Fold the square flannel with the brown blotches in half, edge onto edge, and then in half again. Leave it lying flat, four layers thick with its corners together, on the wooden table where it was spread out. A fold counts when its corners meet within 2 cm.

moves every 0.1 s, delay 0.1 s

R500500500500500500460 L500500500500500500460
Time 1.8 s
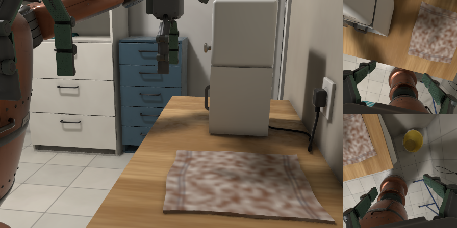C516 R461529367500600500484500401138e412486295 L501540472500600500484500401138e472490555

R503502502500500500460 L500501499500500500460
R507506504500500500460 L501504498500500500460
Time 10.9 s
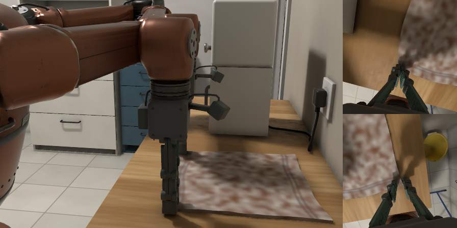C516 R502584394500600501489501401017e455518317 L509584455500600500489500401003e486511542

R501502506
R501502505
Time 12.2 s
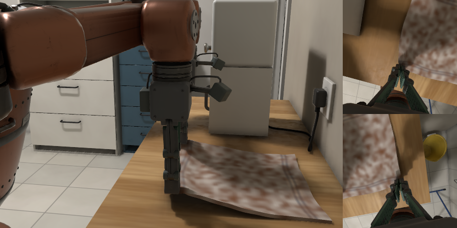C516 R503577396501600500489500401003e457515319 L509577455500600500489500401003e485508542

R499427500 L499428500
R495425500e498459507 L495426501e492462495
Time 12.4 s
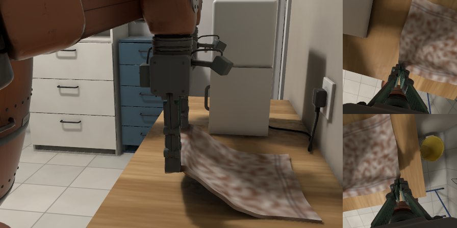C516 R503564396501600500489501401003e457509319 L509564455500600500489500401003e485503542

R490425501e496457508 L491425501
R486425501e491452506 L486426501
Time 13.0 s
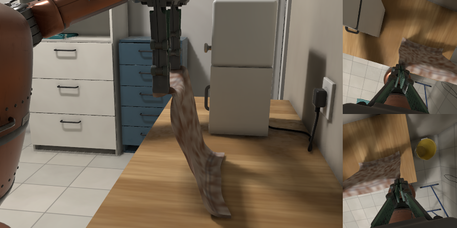C516 R498530397501600500489500401003e453488322 L504530456500600500489500401003e481486540

R485458502e486467506 L486458502e488472497
R490471501e490476505 L490471501e490479498
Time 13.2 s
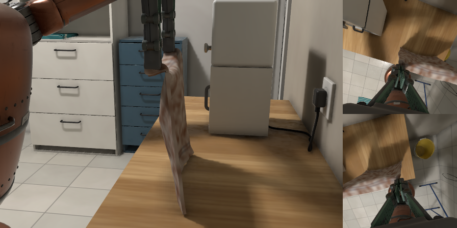C516 R495521397501600500489500401003e450480323 L501521456500600500489500401003e479481539

R494483500e493485503 L494483501e492484499
Le496492499
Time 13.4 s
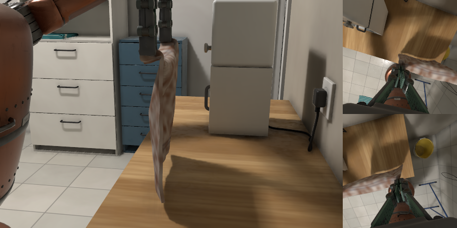C516 R494518397500600500489500401003e448476324 L500518456500600500489500401003e477477539

hold
hold
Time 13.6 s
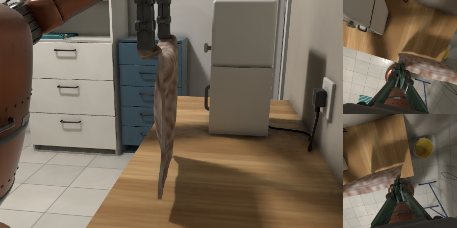C516 R493516397500600500489500401003e447475324 L499516456500600500489500401003e476475539

hold
hold
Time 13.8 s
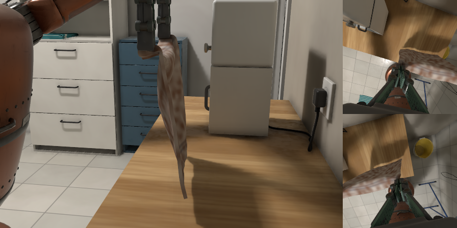C516 R493516397500600500489500401003e447474324 L499516456500600500489500401003e476475539

hold
hold
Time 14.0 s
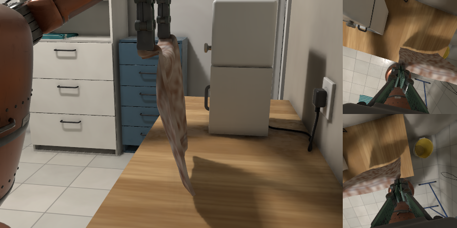C516 R493516397500600500489500401003e447474324 L499516456500600500489500401003e476475539

hold
hold
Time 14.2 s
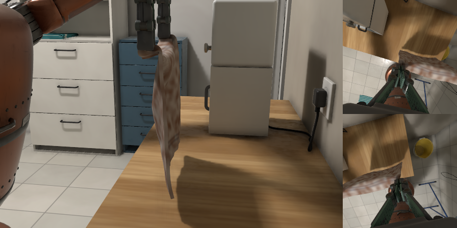C516 R493516397500600500489500401003e447474324 L499516456500600500489500401003e476475539

hold
R502504500 L503504500
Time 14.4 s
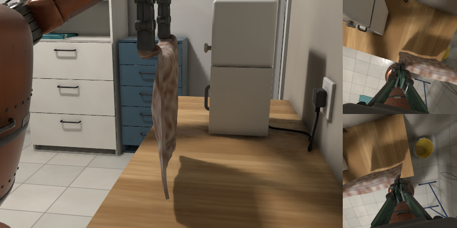C516 R493516397500600500489500401003e447474324 L499516456500600500489500401003e476475539

R506509500 L507509499
R515517499499500499500 L515517498500500499500
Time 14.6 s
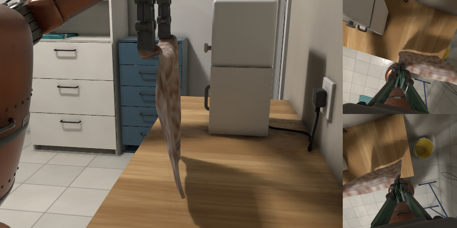C516 R493516397500600500489500401003e447475324 L499516456500600500489500401003e476475539

R525523497499500497500 L524523497500500497500
R535527496499500494500 L534527496499500493500
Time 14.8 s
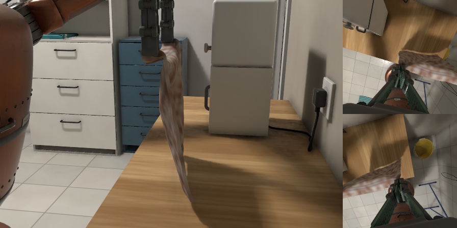C516 R495519397501600500489500401003e448476324 L501519456500600500489500401003e477476539

R542528495499500490500 L542528495499500490500
R545528494499500488500 L546529495498500487500
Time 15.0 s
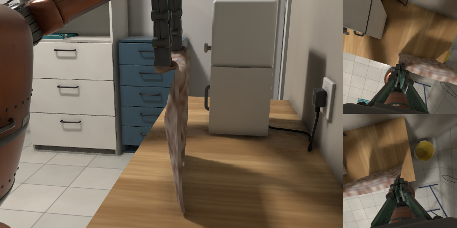C516 R499522397502600499489500401003e450478325 L505522456502600500489500401003e478479538

R547529495499500486500e506516497 L547529495498500486500
R546531495498500485500 L546531495498500485500
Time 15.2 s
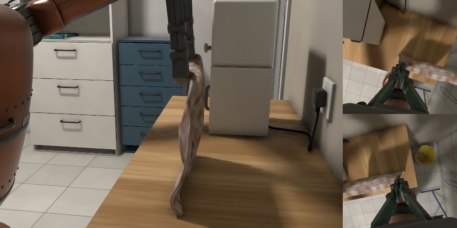C516 R506526396508600499489500401003e451481325 L512526455508600499489500401003e480481538

R545534495498500485500 L544533495498500485500
R542536495498500485500 L542536495498500485500
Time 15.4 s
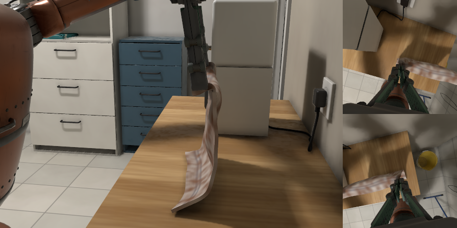C516 R514531395515599498489500401003e453483324 L520531454515599498489500401003e481484538

R540538495499500485500 L540539495498500486500e506521503
R538541495499500486500 L538541495499501486500
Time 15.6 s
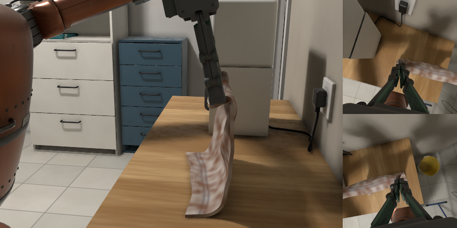C516 R522538394524597497489500401003e454486324 L528538453524597497489500401003e482488538

R534543496499500487500 L534543495499501487500
R526547497 L526547496
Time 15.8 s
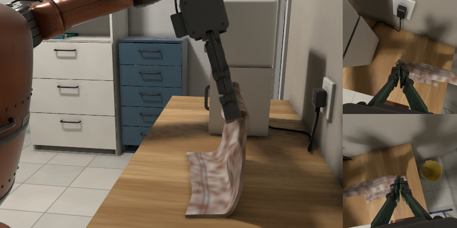C516 R526543393529596496488500401003e455490324 L533543452529596497489500401003e483491538

R515549497 L515549497499500496500
R497547498501500503500 L496547498500500503500
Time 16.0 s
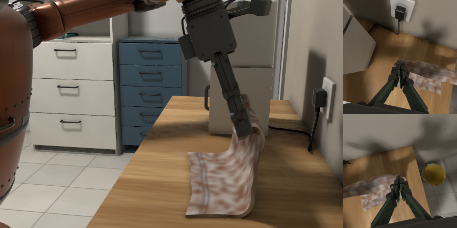C516 R532552393535594496488500401003e456495323 L538552452535594497488501401003e485495538

R479542498501500509500 L479542498501500509500e504514499
R469534499502500514500e499509496 L469534499501500513500
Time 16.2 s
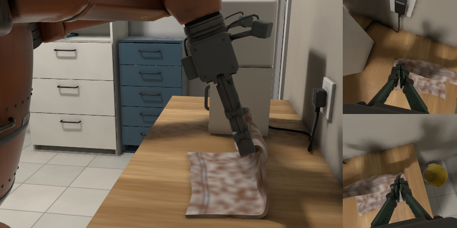C516 R533558392535594496488500401003e457499322 L539558451535594496489500401003e486499538

R467527499502500515500e499505497 L467527500501500514500
R473519500501500512500 L472520500501500513500
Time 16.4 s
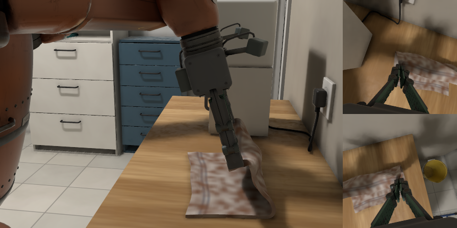C516 R528564392529596497488500401003e457501321 L534563451529596497488500401003e486501538

R480513501501500509500 L480513500501500509500
R488507500 L488507500501500506500
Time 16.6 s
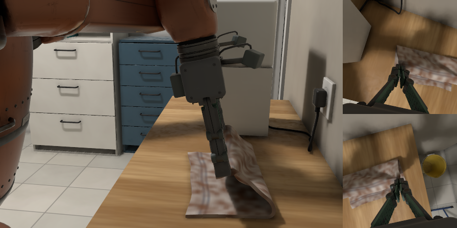C516 R523568392521598498489500401003e456501321 L529568451521598497488500401003e486501538

hold
R497500500
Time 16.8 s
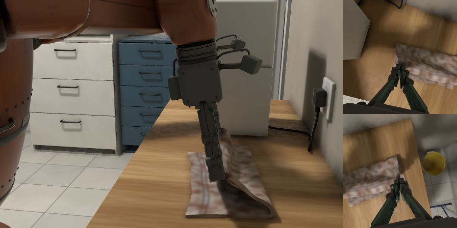C516 R521569392518598498489500401003e456502321 L527569451518598498488500401003e487502538

R499500500500500501500
hold
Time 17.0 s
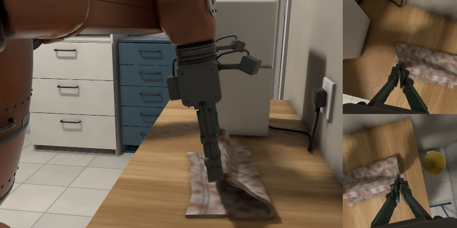C516 R521569392518598498489500401003e456502321 L527569451517599498488500401003e487502537

hold
hold
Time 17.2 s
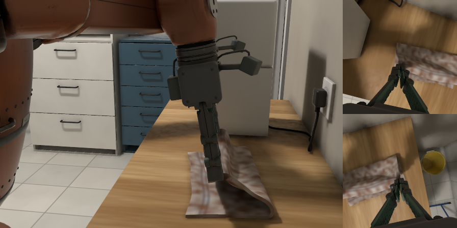C516 R521569392517599498489500401003e456502321 L527569451517599498488500401003e487502537

R496503500 L495503499
R492507499 L490507499
R486514497500500501500 L482514498500500501500
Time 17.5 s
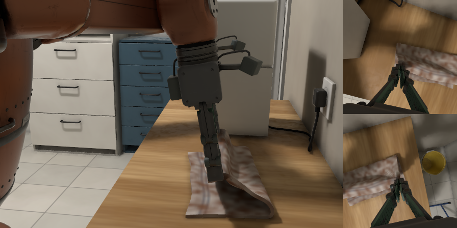C516 R521569392517599498489500401003e456502321 L527569451517599498488500401003e487502537

R481518496500500502500 L477519497500500502500
R478521495 L473522497
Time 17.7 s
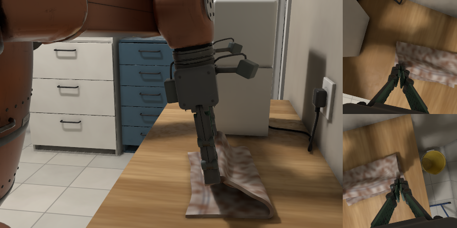C516 R519570392517599498489500401003e456503320 L525570451517599498488500401003e487503538

R478521496500500502500 L473522497500500503500
R482518497500500502500 L477517497
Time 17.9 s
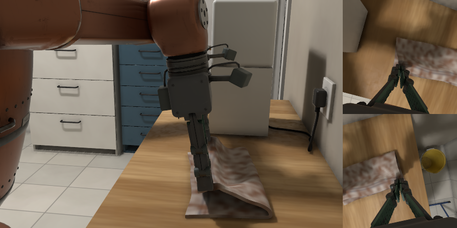C516 R517573391516599498489500401003e455504318 L522573450516599498488500401003e487504538

R486514498500500502500 L483513498
R492508498
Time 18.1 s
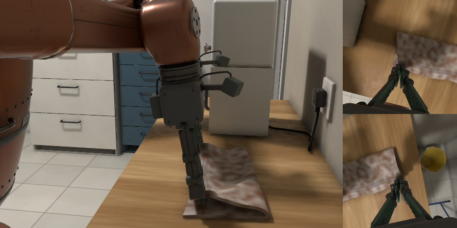C516 R512577391515599498489500401003e454506317 L516577450515599498489500401003e487506538

L494504499
hold
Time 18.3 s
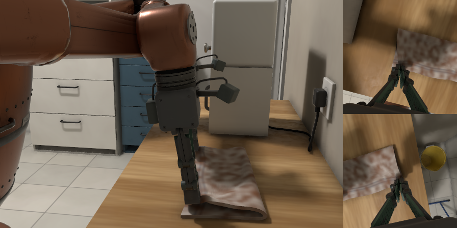C516 R511579390514599498489500401003e453506316 L515579450514599498489500401003e487507538

hold
hold
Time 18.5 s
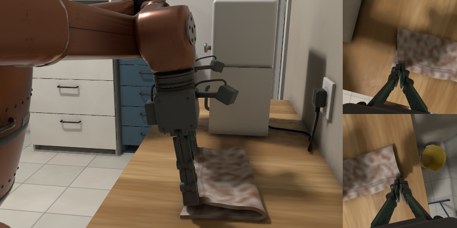C516 R511579390514599498489500401003e453506316 L514580449514599498489500401003e487507538

hold
R499500500500500500537 L500499500500500500537
hold
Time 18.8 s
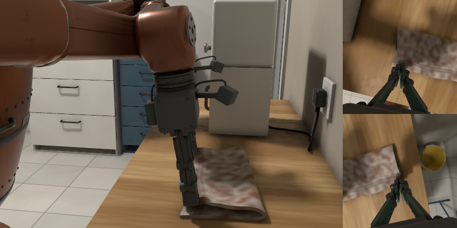C516 R511580390514599498489500401003e453506316 L514580449514599498489500401003e487507538

hold
hold
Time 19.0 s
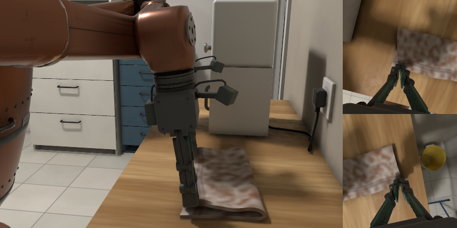C516 R511580390514599498489500401009e453507316 L514580449514599498489500401006e487507538

hold
hold
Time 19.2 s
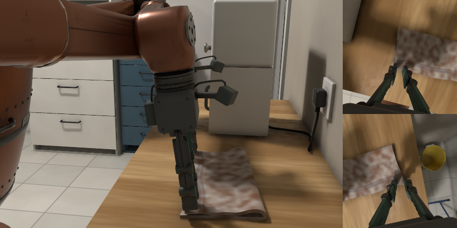C516 R510580390514599498489500401024e453507316 L514580449514599498489500401019e487507538

hold
hold
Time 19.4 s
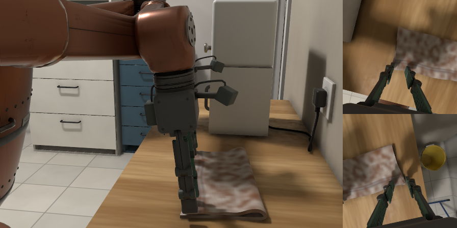C516 R510580390514599498489500401040e453507316 L514579449514599498489500401040e487507538

R500497500 L499497500
R500492500 L499489501
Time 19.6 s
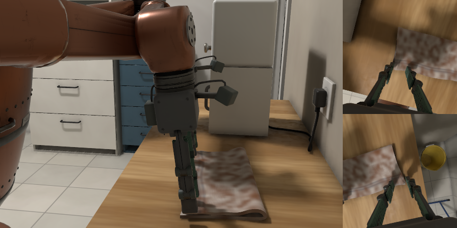C516 R510580390514599498489500401040e453507316 L514579449514599498489500401040e487507538

R501485503 L498477504
R504477513500500501500 L495462511501500501500e491476509
